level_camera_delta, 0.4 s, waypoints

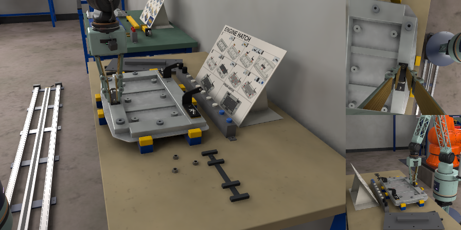R -220 469 1010, 0 100 0, -96 0 -28, 22. Camera 558, 0 48 88, 100 0 0

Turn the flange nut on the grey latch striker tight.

R512501483500500501499
